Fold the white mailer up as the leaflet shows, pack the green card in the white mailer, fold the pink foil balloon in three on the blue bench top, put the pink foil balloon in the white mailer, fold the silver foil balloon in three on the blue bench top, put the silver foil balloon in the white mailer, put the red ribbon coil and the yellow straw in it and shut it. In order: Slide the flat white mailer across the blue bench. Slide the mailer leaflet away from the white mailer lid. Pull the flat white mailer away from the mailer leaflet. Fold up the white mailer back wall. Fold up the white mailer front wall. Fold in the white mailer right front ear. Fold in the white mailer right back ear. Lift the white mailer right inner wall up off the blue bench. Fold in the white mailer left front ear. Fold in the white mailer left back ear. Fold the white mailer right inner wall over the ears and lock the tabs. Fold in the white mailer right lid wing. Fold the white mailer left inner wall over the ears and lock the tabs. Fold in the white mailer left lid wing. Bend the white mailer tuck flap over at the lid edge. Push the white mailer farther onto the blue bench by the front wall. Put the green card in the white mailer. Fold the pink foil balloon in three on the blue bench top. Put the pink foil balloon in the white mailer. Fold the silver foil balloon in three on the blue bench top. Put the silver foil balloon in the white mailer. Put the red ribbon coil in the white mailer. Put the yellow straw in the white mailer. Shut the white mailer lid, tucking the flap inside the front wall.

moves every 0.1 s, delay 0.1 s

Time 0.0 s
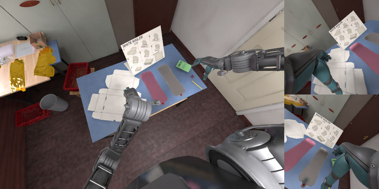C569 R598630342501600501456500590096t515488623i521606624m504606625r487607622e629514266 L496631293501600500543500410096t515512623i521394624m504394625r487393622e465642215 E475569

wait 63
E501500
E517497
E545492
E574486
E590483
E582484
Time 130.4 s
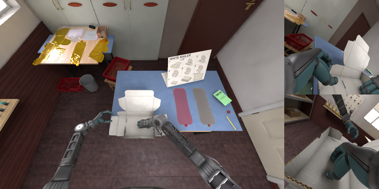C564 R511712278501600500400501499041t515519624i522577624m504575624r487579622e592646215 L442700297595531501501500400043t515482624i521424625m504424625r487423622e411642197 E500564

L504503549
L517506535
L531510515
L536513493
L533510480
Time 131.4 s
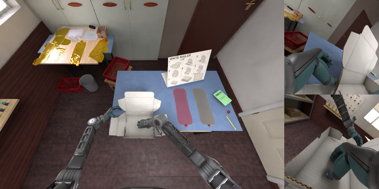C564 R511712278501600500400501499042t515519624i522577624m504575624r487579622e592646215 L461705305595532501501500400042t515481624i521424625m504424625r487423622e420646204 E500564

L531501491r500505500
L523501498t500497500i500504500m500505500r500505500
L514500500t500497500i500499500m500505500r500505500
L508500501t500497500i500499500m500505500r500505500
L507501501t500497500m500505500r500505500
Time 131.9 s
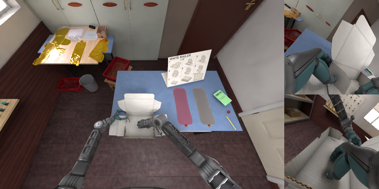C564 R511712278501600500400501499042t515519624i522577624m504575624r487579622e592646215 L473705300595531501501500400033t515477624i521427625m504430625r487430622e424647199 E500564

L507501502t501502500m500505500r500505500
L507501502m500505500r500505500
L506500501m500505500r500506500
L506500501t501493499i500503500m500501499r500499500
L507501501t501491499i500504500
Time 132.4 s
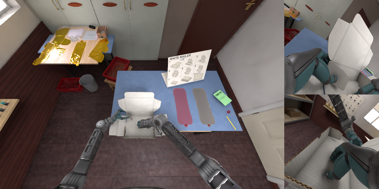C564 R511712278501600500400501499042t515519624i522577624m504575624r487579622e592646215 L476705302595531501501501400031t515478624i521426625m504437626r487438622e426647200 E500564

L507501501t501490499i500504500m500500499r500497500
L505500501t500493499i500504499m500503499
Lt500493499i500506499r500502500
Lt500493499i500506499m500504500
Lt500493498i500506499m500504499r500503500
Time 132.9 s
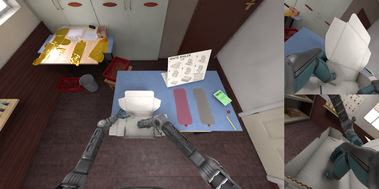C564 R511712278501600500400501499042t515519624i522577624m504575624r487579622e592646215 L478705303595531501501500400018t515468623i521431625m504439624r487436622e427648201 E500564

Lt500492498i500506499m501505499r500503500
Lt500492498i500507499m501505499r500503500
Lt501493498i500507499m500505499
L500501498t501493498i499507498m500506498r500502500
Lt501493498r500502500
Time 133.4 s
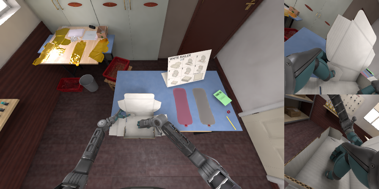C564 R511712278501600500400501499042t515519624i522577624m504575624r487579622e592646215 L479705303595531501501501400005t515460622i521438624m504443624r487441622e427648201 E500564

L499501498t500497499i500502499m500502499r500501500
L498501498t500501500i501498500m500499500r500498500
L497501498t500503500i501497500m500497500r500496500
L496501498
L497500498
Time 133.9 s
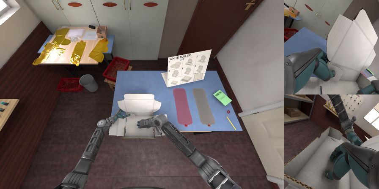C564 R511712278501600500400501499042t515519624i522577624m504575624r487579622e592646215 L478705303595531501501500400007t516462622i521437624m504442624r487440622e427648201 E500564

L497500499t499501500i500499500m500498500r500498500
L490498497t499518501i500484501m500484500r500487500
L480496495t499530502i499473501m500476501r500480500
L472494493t500530501m500480501
L470493492t500505501i500501500m500495501r500497500
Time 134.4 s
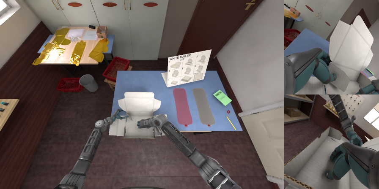C564 R511712278501600500400501499042t515519624i522577624m504575624r487579622e592646215 L473704302595532501501500400039t515478624i521421625m504427625r487427622e424647199 E500564

L470492492t500505500i500501500m500493500r500491500
L472492490t500513500i500489500m500482500r500481500
L477489488t501519500i500478499m500477500r500476500e483492488
L482487485t500517499m500482500r500481499
L485486483t500509499r500491499
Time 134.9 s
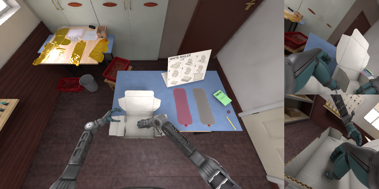C564 R511712278501600500400501499042t515519624i522577624m504575624r487579622e592646215 L458700297595532501501500400084t515502625i521402626m504404626r487403623e416644194 E500564

L486486482t500504499
L489485482501501499500
L493486482503501498500
L501487481507502496500
L510489480510503495500
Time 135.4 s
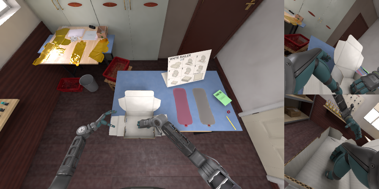C564 R511712278501600500400501499042t515519624i522577624m504575624r487579622e592646215 L451692288595531501501502400096t515511623i521395624m504395626r487394622e411640184 E500564

L517491480513504494500
L522492481514505493500
L525496486511504494500
L526501490506502497500
L527504494503501498500
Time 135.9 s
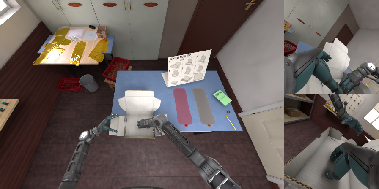C564 R511712278501600500400501499042t515519624i522577624m504575624r487579622e592646215 L460686279598521501495524403096t515511623i521395624m504395626r487394622e420642179 E500564

L528507497t500498501i500502501m500501500r500502500
L524509499t500496501
L516510499t500499500i500501500
L509510499t500495501i500506501m500504500r500505500e502502504
L506510499501500501500
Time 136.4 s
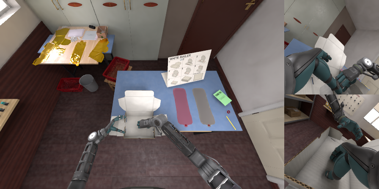C564 R511712278501600500400501499042t515519624i522577624m504575624r487579622e592646215 L472690278598519500495527404096t515509624i521397625m504396626r487396622e427644179 E500564

L505509498i500504500m500504499
L506509497501500500500t500496501i500502500m500501500r500504500e500501504
L506508497t500487502i500507501m500503500r500504500
L504509498501501500500t500474502i499515502m500507501r499504500
L505510498501501500500t499468499i499518501m500509500
